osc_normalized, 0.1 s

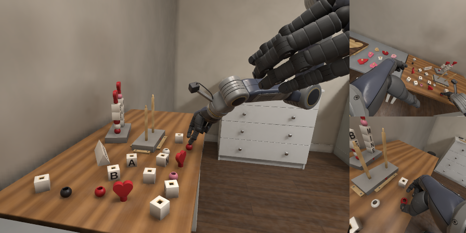R 463 -270 45, 40 -5 -92, -11 -99 0, 23, tips 15 20 125, 15 73 125, 6 44 74, -10 40 66, -21 39 60. L 445 161 320, 8 -80 -59, -99 -15 6, 96, tips 15 12 123, 21 -106 124, 4 -106 125, -13 -107 122, -28 -104 102. Base. Camera 644 400 321, -17 -94 -28, -98 17 2

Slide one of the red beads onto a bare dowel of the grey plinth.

[0.004, 0.000, -0.042, 0.000, 0.000, 0.000, 0.53, 0.000, 0.000, 0.000, 0.000, 0.000, 0.000, 0.000, 0.000, 0.000, 0.000, 0.000, 0.000, 0.000, 0.000, 0.000, 0.000, 0.000, 0.000, 0.000, 0.000, 0.000, -1.00, 0.000, 0.000, 0.000, 0.000, 0.000, 0.000, 0.000, 0.000, 0.000, 0.000, 0.000, 0.000, 0.000, 0.000, 0.000, 0.000, 0.000, 0.000]
